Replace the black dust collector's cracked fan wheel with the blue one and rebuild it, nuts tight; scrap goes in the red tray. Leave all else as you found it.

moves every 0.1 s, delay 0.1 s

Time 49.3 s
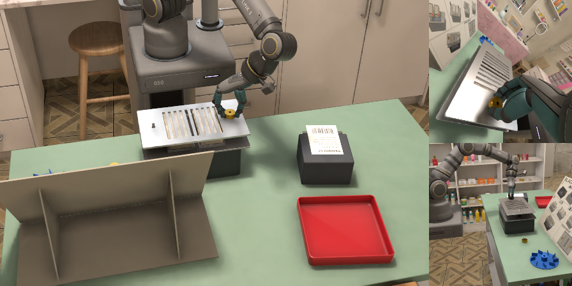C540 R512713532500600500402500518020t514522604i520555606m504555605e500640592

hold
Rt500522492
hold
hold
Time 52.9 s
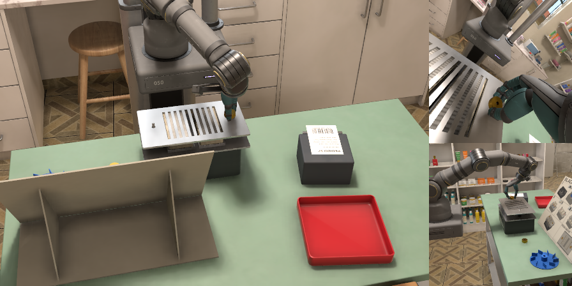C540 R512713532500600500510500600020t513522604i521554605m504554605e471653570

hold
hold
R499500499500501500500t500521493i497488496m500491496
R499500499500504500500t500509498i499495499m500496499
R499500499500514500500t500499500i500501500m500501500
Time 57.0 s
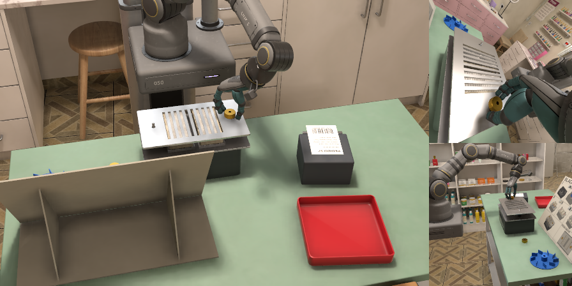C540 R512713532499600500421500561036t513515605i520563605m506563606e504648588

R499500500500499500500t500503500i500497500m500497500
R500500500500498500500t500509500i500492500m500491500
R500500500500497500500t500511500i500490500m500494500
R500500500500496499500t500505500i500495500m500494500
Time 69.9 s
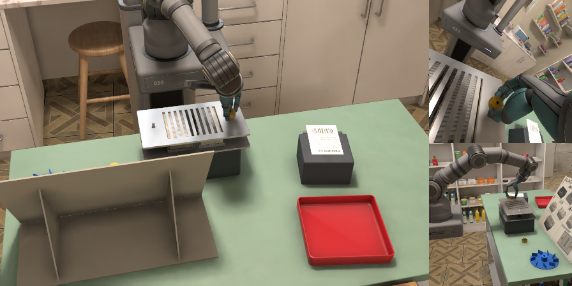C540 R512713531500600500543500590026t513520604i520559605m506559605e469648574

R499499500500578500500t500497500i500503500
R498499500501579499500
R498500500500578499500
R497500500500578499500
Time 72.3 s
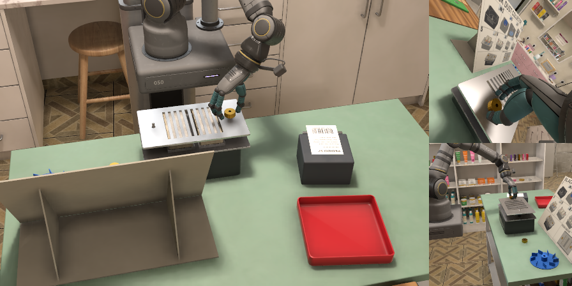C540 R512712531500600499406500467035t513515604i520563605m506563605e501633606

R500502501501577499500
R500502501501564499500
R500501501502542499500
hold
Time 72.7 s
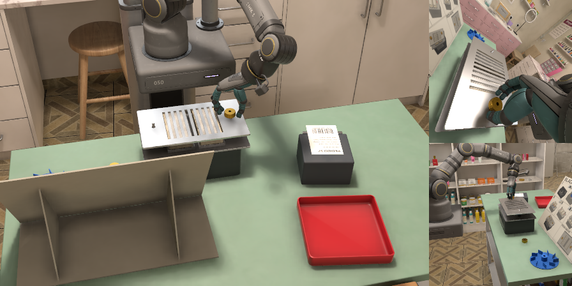C540 R512712531499600498411500546035t513515604i520563605m506563605e507646592

hold
hold
R499500499
hold
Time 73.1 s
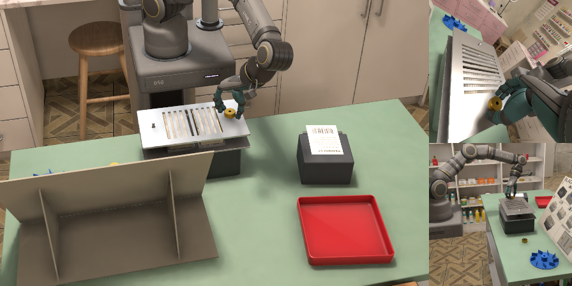C540 R512713532500600500421500561035t513515604i520563605m506563605e507649589

hold
R499500500500499500500t499503500i500498500m500497500
R499500500500498500500t499506500i500492500m500492500
R499500500500497500500i500490500m500495500
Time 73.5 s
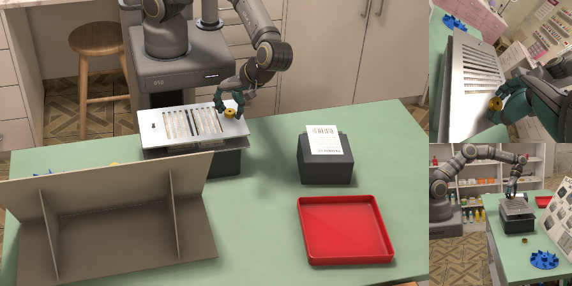C540 R512713532500600500421500561034t513516604i520563605m506562605e507649589

R499500500500496500500t500505500i500496500m500495500
R499499500500489500500t500499500i500498500m500495500
R500499500500478499500t501508498i499497499m499496498
R500499500500460499500t502517495i499492498m499492497
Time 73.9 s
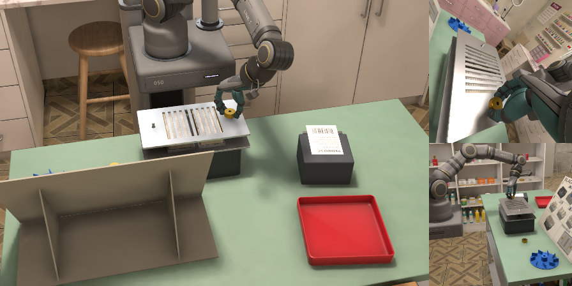C540 R512713532500600500418499557024t513520605i520556605m506557606e507649590

R500499499500443500500t501518495
R499499499499431500500t501518495i499491497m500492497
R499499499500425500500t500516495
R499499500500422500500t501518494i498491497
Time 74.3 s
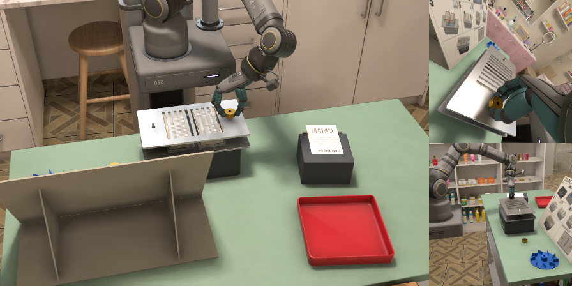C540 R512713531500600500400500509021t513522604i520555605m505556605e506640599

R499499500500422501500t502521493i498491497m500491496
R500499500500422500500t502523492i498491497m500491496
R500499500500423500500
R500499500500427500500
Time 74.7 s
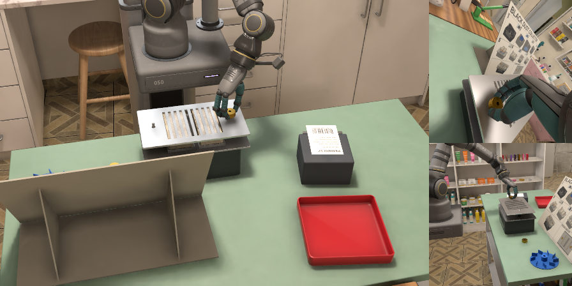C540 R512713531500600501436500423021t513521604i520555605m505555605e495627611

R499499501500432500500
R499499501500441499500
R499499500499452499500t500521493i499489497m500490496
R499499499499461499500
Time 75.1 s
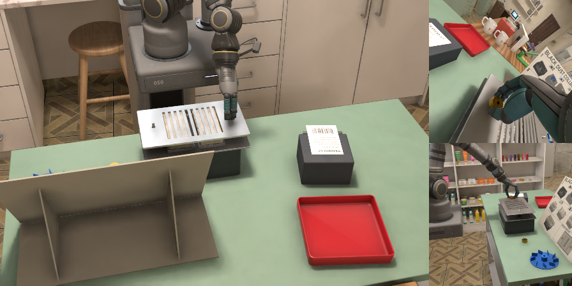C540 R512713532500600502504502400021t514523604i520556605m505556605e481622615

R499499499499466500500
R499499499499469500500e481500490
R498500499500468500500
R498499499501465499500
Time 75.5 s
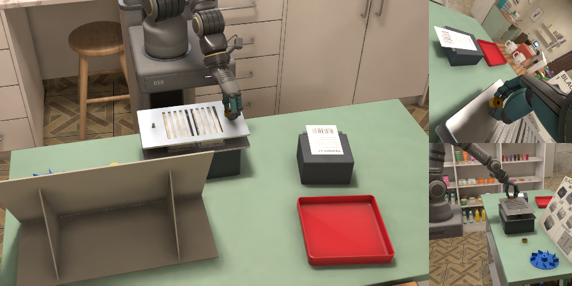C540 R512713532499600500541500409020t513523604i521556605m505556605e475621614

R499499498501461498500
R500499498501459497500
R500499498501451497500
R500499499501440498500
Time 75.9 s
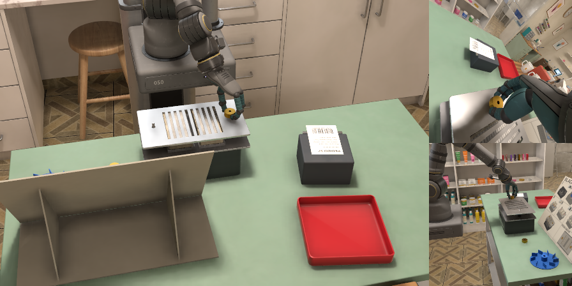C540 R512713532498600500575501434020t513524604i521556605m505557605e469622609

R500499499501431498500
R500499499501426498500
R499499499501424499500
R499499499501423499500
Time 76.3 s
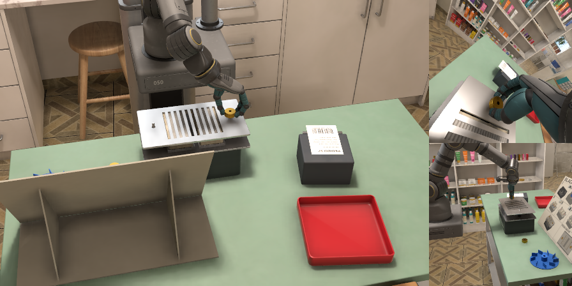C540 R512713532499600499600501502020t512523604i520555605m505556605e464628596

R499499499501423500500
R499500499502423500500
R499500499502423500500
R499500499502424501500
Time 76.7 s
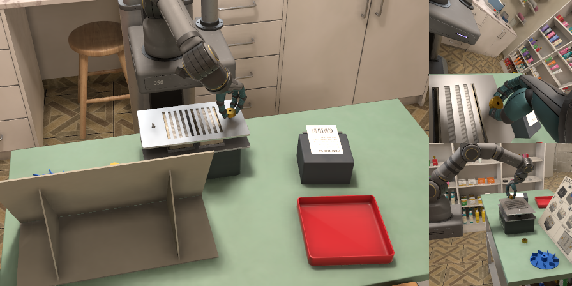C540 R512712532500600499564501577020t512522604i521555605m505556605e465640579

R499498499501440501500e528533480
R500495499501463501500
hold
R500496500t502520493
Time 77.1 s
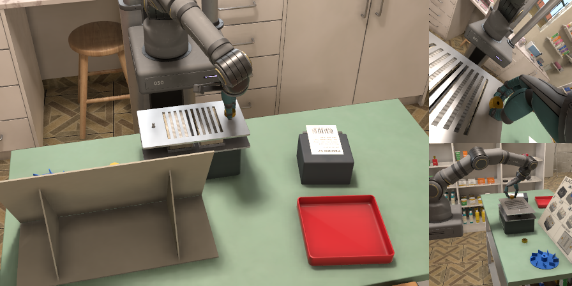C540 R512712531500600499508501600020t512523604i521555605m505556605e474652572

Rt501514496i498492497m500493497
hold
Ri498492498
R499499500m500493498
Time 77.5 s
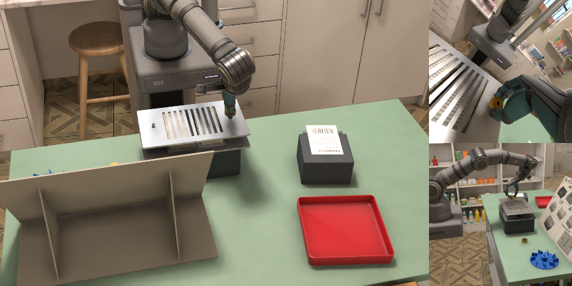C540 R512711532500600500505500600021t512522604i520555605m505556605e475652571

R499498500
R499494500
R499489500
R499483500
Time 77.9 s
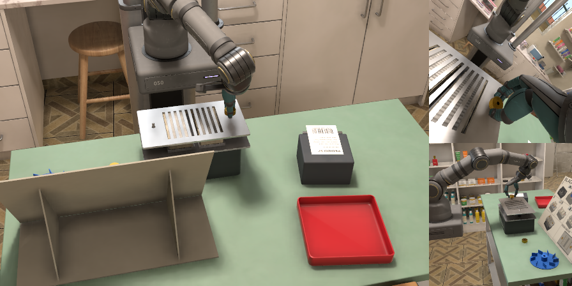C540 R512711532500600500505500600021t511522604i520555605m506556605e475652571

R500479500500506500500
R502480500500524500500t502515496m500492497
R503483499500543500500t502517495i499491497m500491497
R507488498500558499500t503520494i498489496m499490496
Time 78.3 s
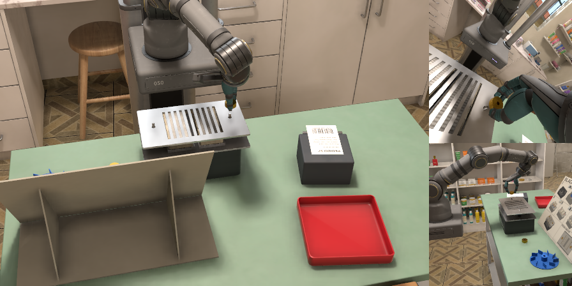C540 R513705531500600500518501598021t512522604i520555605m506556605e474650573

R510492497500565499500t503521493m499489496
R512496497501567499500
R513499496501568499500
R513502496500568499500m500490496
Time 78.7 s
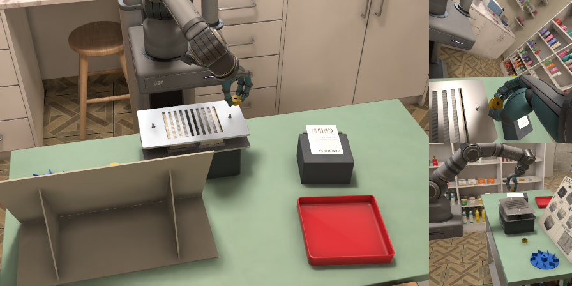C540 R516703531499600500576501565021t512522604i519555605m505555605e466641579

R513504496500569499500
R512506496500569499500
R511507496500569500500
R511508496500569500500
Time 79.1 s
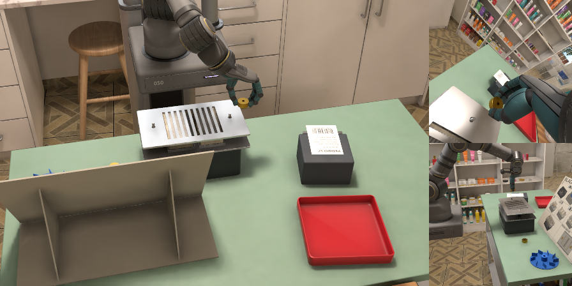C540 R521704530500600501600500496021t512522604i519555605m505555605e464630592

R511510496499566500500
R515514496499559500500
R521519494498549499500
R530530492498533499500
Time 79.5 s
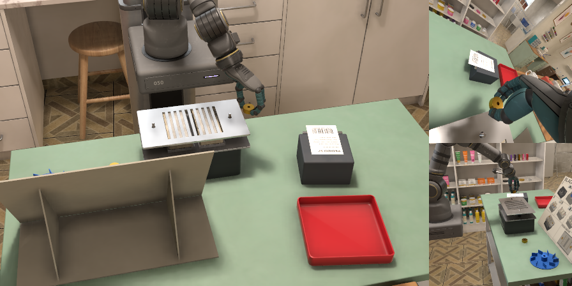C540 R524707529498600502578502438021t512522604i519555605m505555605e471624604

R537543490
R537556491498507499500
R532565492
R523566495
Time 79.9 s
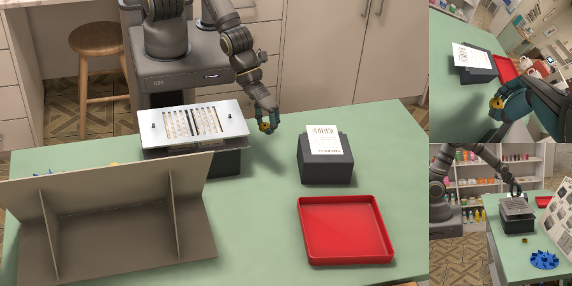C540 R535722525500600501557501418021t512522604i519555605m505555605e481627599

R515563497
R508549499
R503535500
R500520500
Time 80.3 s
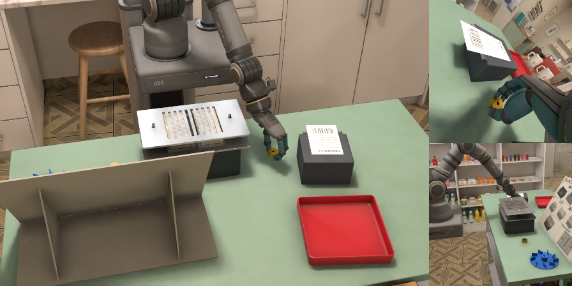C540 R540739524500600501556500417021t512522604i519555605m505555605e491637590

R500512500t501518494i499491497m500492496
Rt500514496i499493498m500494498
hold
hold
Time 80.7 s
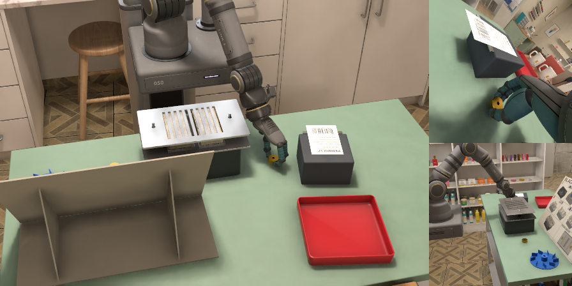C540 R540744524500600500557500418021t512522604i520555605m505556605e493639588

Rt501514496
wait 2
R499499500t501507499i500496499m500496499
R499498500t500499500i500499500m500499500
R499496500i500501500m500501500
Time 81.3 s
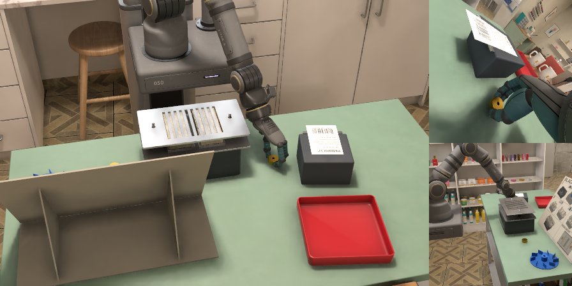C540 R540744524500600500557500418022t511521604i520555605m505556605e493640588

R499493500t500499500i500502500m500502500
R499489500t500499500i500503500m500503500
R499485500t500498500i500503500m500503500
R499476499t501494500i500506500m500506500
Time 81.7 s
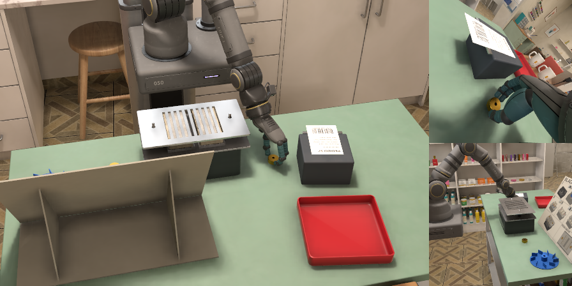C540 R540743524500600500557500418026t511519604i520557605m505558605e492639588

R500466499t501495500i500506500
R500456499m500504500
R499449500t501499500
R499446500
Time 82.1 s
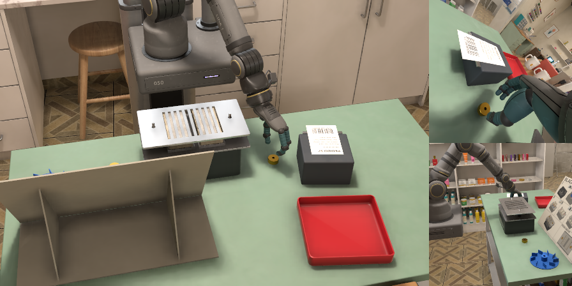C540 R540734524500600500557500418037t512515604i520564605m505564605e490634592

R499444500
R499444500
R499446500
R499460500
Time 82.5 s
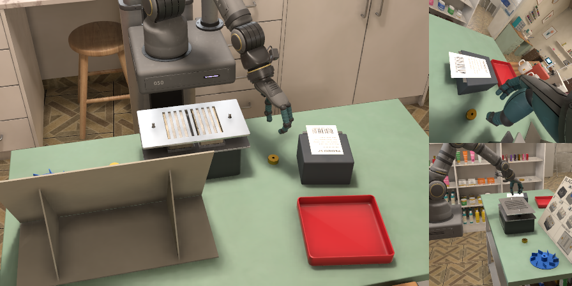C540 R540714524500600500557500418038t512514604i520564605m505564605e485628599

hold
hold
hold
hold
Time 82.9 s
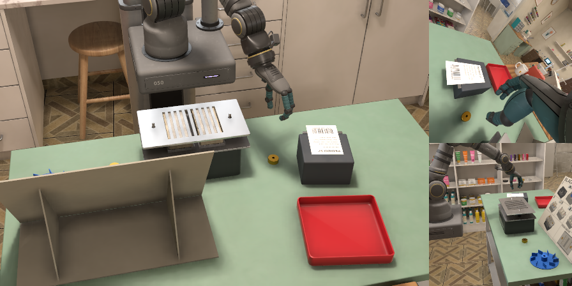C540 R540706524500600500557500418038t512514604i520564605m505564605e483626603

hold
B497501500
B488503500
B474506500
B461508500
